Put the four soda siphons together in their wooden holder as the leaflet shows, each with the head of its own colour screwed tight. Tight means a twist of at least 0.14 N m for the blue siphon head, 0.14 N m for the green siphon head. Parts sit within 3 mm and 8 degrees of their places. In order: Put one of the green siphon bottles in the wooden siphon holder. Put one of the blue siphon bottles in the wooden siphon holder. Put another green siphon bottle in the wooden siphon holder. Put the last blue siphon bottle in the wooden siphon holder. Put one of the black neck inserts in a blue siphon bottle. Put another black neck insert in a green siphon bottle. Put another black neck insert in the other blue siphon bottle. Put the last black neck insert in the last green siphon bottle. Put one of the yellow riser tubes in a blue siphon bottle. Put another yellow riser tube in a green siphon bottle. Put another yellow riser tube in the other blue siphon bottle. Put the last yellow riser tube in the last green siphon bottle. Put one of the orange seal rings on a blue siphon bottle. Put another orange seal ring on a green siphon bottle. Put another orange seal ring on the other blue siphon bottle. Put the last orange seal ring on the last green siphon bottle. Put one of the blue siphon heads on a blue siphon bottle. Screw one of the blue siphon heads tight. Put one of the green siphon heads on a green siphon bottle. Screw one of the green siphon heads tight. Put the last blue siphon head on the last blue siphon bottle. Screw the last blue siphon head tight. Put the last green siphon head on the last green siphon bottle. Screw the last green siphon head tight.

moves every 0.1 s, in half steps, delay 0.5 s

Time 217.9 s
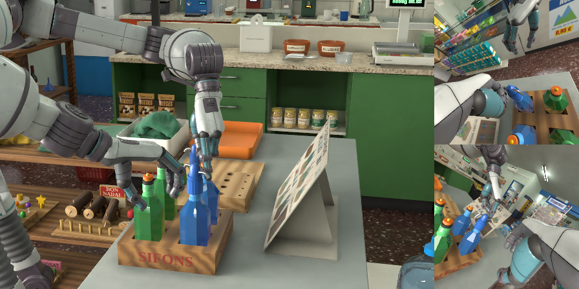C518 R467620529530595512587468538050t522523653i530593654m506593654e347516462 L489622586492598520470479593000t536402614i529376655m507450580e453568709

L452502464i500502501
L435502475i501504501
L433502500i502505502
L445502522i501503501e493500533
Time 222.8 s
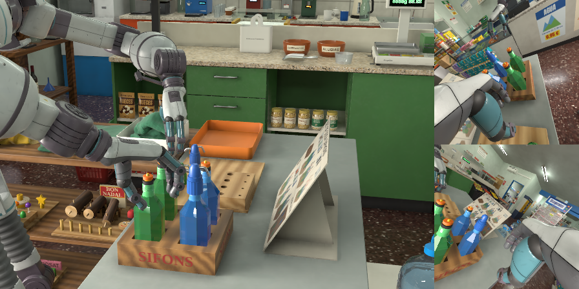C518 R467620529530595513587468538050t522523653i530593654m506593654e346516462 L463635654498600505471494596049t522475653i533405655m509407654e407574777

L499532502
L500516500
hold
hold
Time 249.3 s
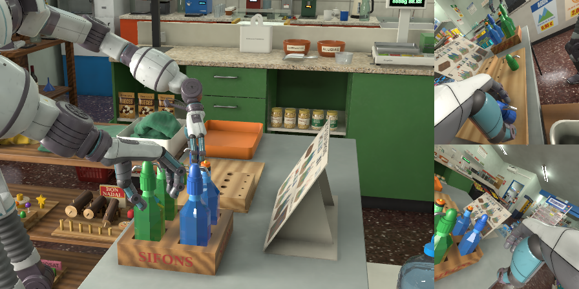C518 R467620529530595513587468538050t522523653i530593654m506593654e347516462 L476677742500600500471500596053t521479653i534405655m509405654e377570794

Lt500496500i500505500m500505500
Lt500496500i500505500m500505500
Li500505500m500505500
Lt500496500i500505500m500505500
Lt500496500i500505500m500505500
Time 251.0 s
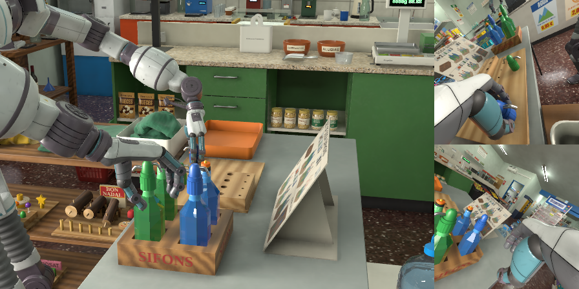C518 R467620529530595513587468538050t522523653i530593654m506593654e347516462 L476674743501600500471500596030t522468653i534418655m508418654e377569795

L509444404e530492491
L508448403e534494488
L509446401498500499500e537496486
L510448399e542498482
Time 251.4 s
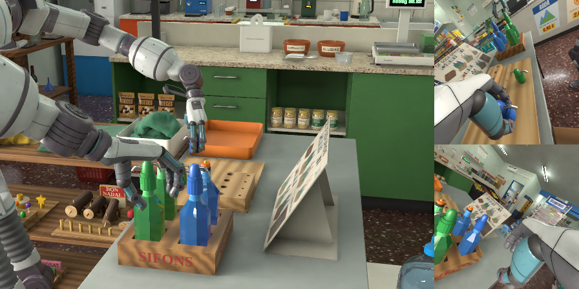C518 R467620529530595513587468538050t522523653i530593654m506593654e347516462 L477660731501600500471500596030t522468653i534418655m508418654e377565796

L510452399e547498478
L511452400e551496476
L510456399498498499500
L509458397
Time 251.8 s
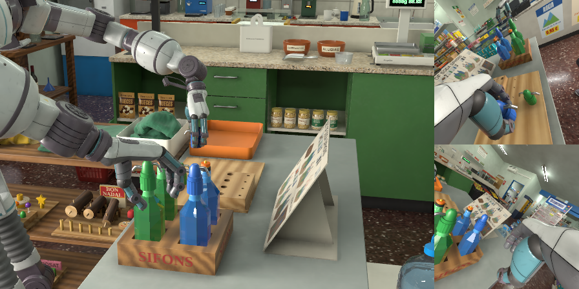C518 R467620529530595512587468538050t522523653i530593654m506593654e347516462 L479649711500600500470500595030t522468653i534418655m508418654e383563794

L511456398
L511458398e565494458
L509460397
L510462395500498500500
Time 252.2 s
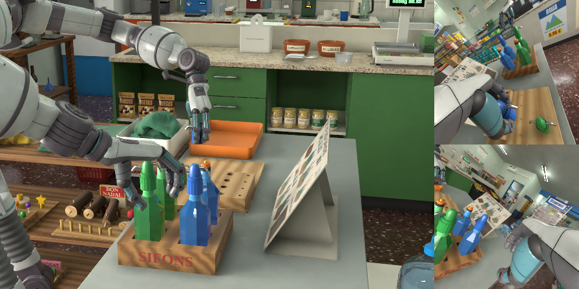C518 R467620529530595512587468538050t522523653i530593654m506593654e347516462 L481639690500600500470500595030t522468653i534418655m508418654e393562790

L509466394
L510466395e568494442
L509468394e569492437
L510470395e568494432
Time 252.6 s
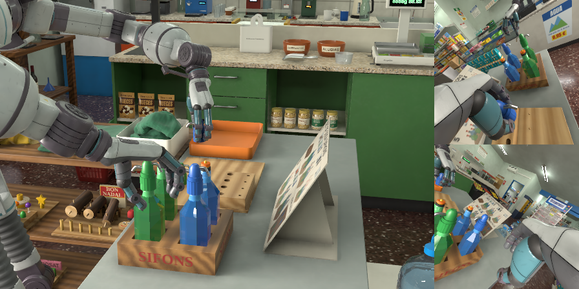C518 R467620529530595512587468538050t522523653i530593654m506593654e347516462 L484630669501600500469501595030t522468653i534418655m508418654e406562782

L510474392498498499500e565498428
L511474391e563496424
L511478391e559496419
L510480392
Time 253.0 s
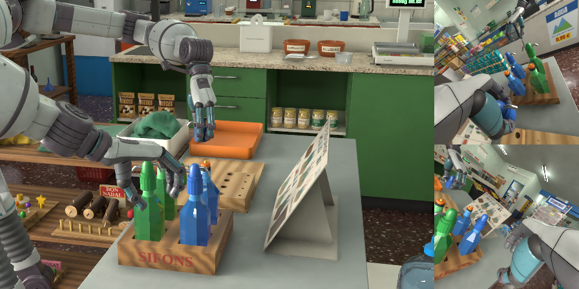C518 R467620529530595512587468538050t522523653i530593654m506593654e347516462 L486623647500600500468500595030t522468653i534418655m508418654e420561771

L511488398t502466488i497518494m500515494
L506506413
L507518433499498497500
L505526463
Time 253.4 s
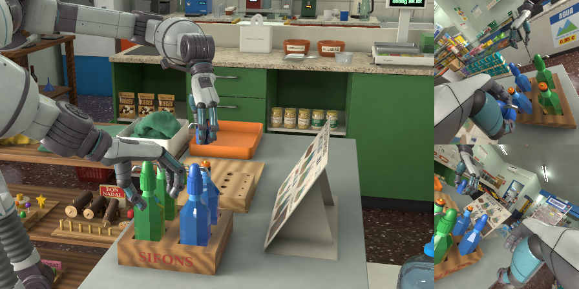C518 R467620529530595512587468538050t522523653i530593654m506593654e347516462 L488618624500600500468500595030t522468653i534418655m508418654e434560755

L501526487e503508488
L499516502
hold
hold
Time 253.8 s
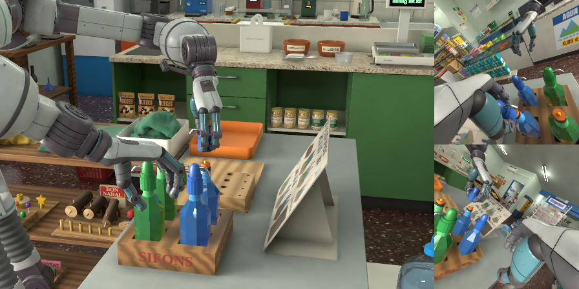C518 R467621529530595513587468538050t522523653i530593654m506593654e347516462 L490617604500600500467500595030t522468653i534418655m508418654e444561738

hold
hold
L499502502500506504500
L498504503498510506500
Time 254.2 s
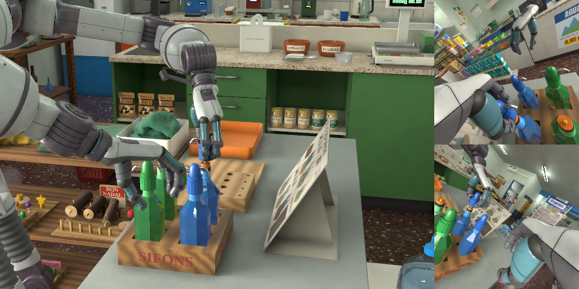C518 R467620529530595512587468538050t522523653i530593654m506593654e347516462 L490621601501600500467501594030t522468653i534418655m508418654e446562734

L498506503
L499510502499504502500
L500512500
L500512500
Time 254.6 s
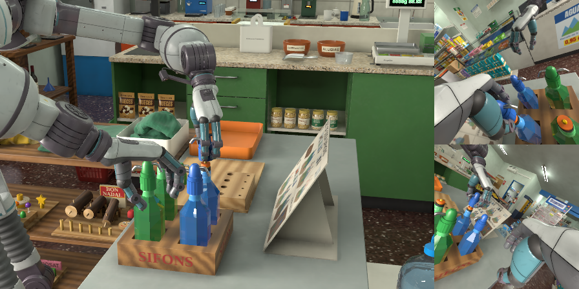C518 R467620529530595513587468538050t522523653i530593654m506593654e347516462 L490621601501600500467501594030t522468653i534418655m508418654e446563734

L500510500
L500510500
L500512500
L500512500
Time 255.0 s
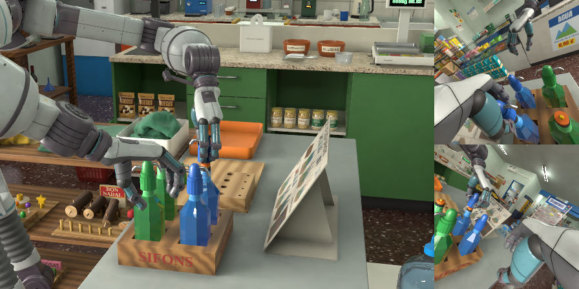C518 R467620529530595513587468538050t522523653i530593654m506593654e347516462 L490622602498600499472501596030t522468653i534418655m508418654e446564734

L500512500
L500510500t501466489i497519494m500515495
L500510500
L500510500
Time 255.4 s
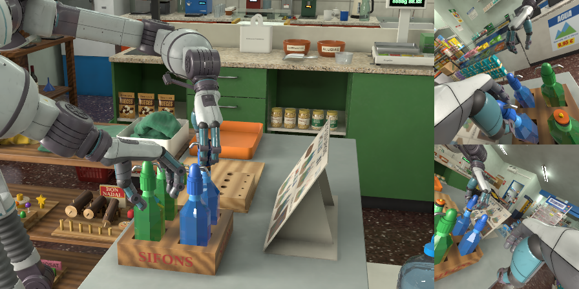C518 R467620529530595513587468538050t522523653i530593654m506593654e347516462 L489625601498600499472501596030t522468653i534418655m508418654e445565734

L500512500
L500512500
L500512500
L500510500
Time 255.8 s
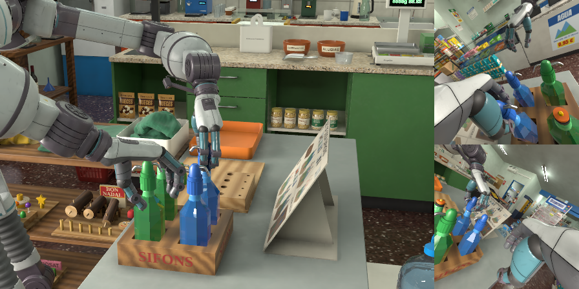C518 R467620529530595513587468538050t522523653i530593654m506593654e347516462 L490627601498600499472501596030t521468653i534418655m508418654e445567734

L500500500
hold
hold
hold
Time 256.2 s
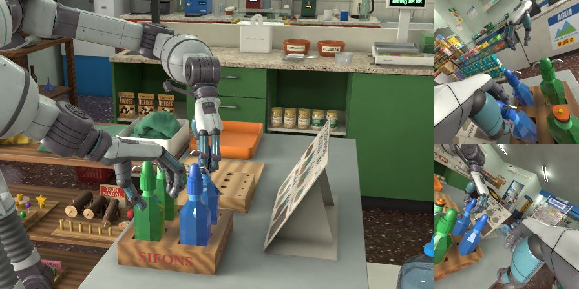C518 R467620529530595513587468538050t522523653i530593654m506593654e347516462 L490630601498600499472501596030t520468653i533418655m509418654e445568733

hold
hold
L500500500500516500500
L500502500500532500500
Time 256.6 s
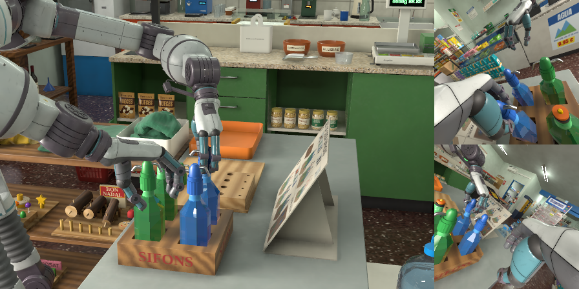C518 R467620529530595513587468538050t522523653i530593654m506593654e347516462 L490630601498600499472501596030t520468653i533418655m509418654e445569733

L502502501500540500500
L500502500502540501500
L500502500502540501500
L502502501502536501500
L500502500499524502500
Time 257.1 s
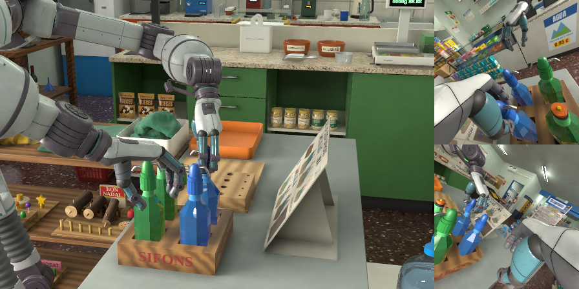C518 R467620529530595513587468538050t522523653i530593654m506593654e347516462 L489630601498600499479501598030t520468653i533418655m509418654e445569733

hold
Lt503466489
hold
Lt502474492i498515495m500512495
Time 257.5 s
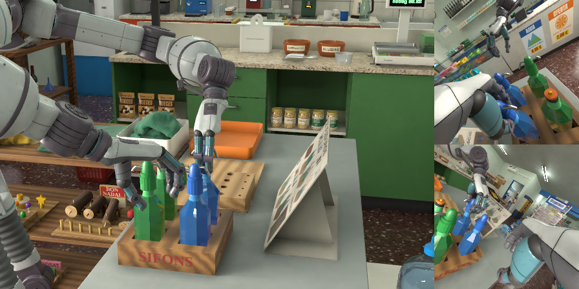C518 R467620529530595512587468538050t522523653i530593654m506593654e347516462 L490630602498600499508501600030t520468653i533418655m509418654e446570729

Lt501491498i499505499m500504499
Lt500501500i500499500m500499500
hold
Li500499500m500499500
Lt500500499
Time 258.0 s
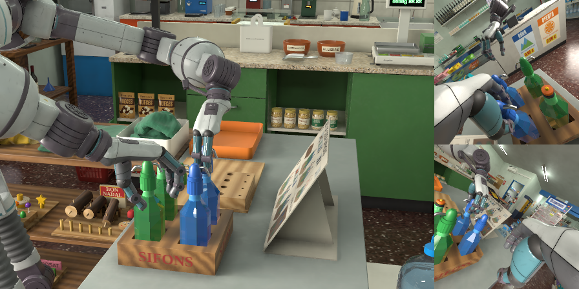C518 R467620529530595513587468538050t522523653i530593654m506593654e347516462 L490630602498600499515501599030t520468653i533418655m509418654e447571727

Lt500502500i500497500m500497500
Lt500506500i500493500m500493500
Lt501509501i500490500m500490500
hold
Lt501503500
hold
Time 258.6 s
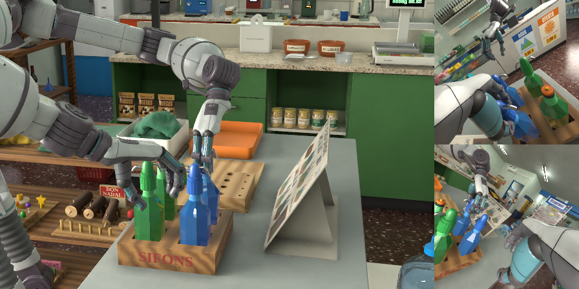C518 R467620529530595513587468538050t522523653i530593654m506593654e347516462 L490630602498600499515501599035t520471653i534415655m509415655e447571727

L500496500
L500480500
L500458500e508472503
L500438500
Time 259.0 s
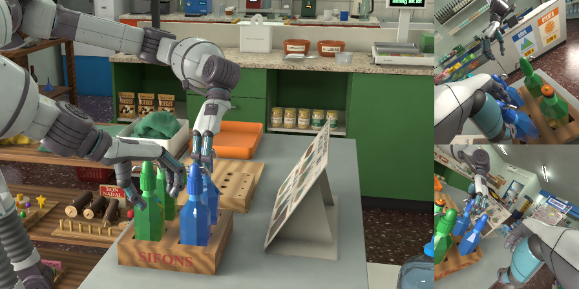C518 R467620529530595513587468538050t522523653i530593654m506593654e347516462 L489630602498600499515501599054t521479654i534405655m509405655e447571727

L500432500503498499500
L501438498504490500500
L501446498509482501500
L495454504513472501500e508442505
